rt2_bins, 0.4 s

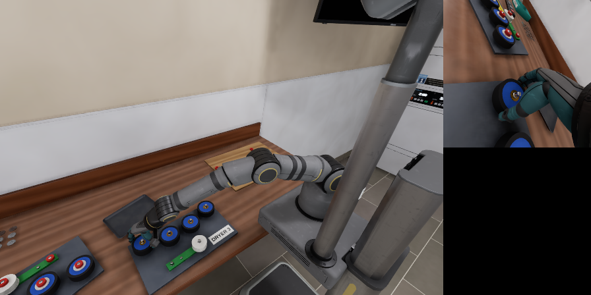R 336 581 870, 1 0 -100, 74 67 0, 67, tips 13 -1 105, 17 79 106, 3 79 106. Base. Camera -183 633 1540, 69 -51 -51, -58 -81 3

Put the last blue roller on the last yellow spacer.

0 128 128 162 128 128 128 23 128 125 128 129 132 128 128 132 128 128 128 128
